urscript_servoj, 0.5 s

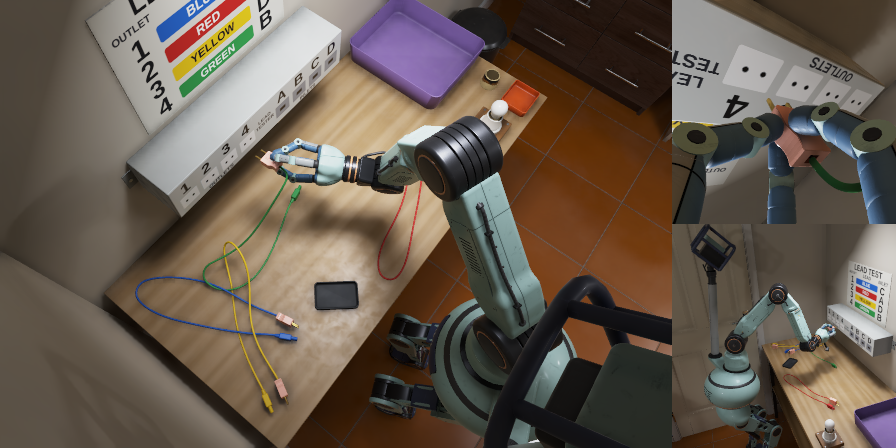R joints 39 32 122 -50 -83 -72, 532 -214 1041, 98 19 1, -19 98 -1, 9, tips 0 -9 144, 13 5 146, -13 5 146. Torso joints 242. Base. Camera 267 280 1978, 9 -38 -92, -94 -33 4
servoj([0.6839, 0.5528, 2.1312, -0.8718, -1.4500, -1.2603])
rq_move(240)
set_thumb([0.000, -0.009, 0.144])
set_index([0.013, 0.005, 0.146])
set_middle([-0.013, 0.005, 0.146])
set_torso([0.242])
set_base([0.000, 0.000, 0.0000])

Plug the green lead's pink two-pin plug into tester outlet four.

servoj([0.6556, 0.5629, 2.0852, -0.8035, -1.3923, -1.2449])
rq_move(221)
set_thumb([0.000, 0.012, 0.131])
set_index([-0.019, -0.010, 0.122])
set_middle([0.018, -0.010, 0.123])
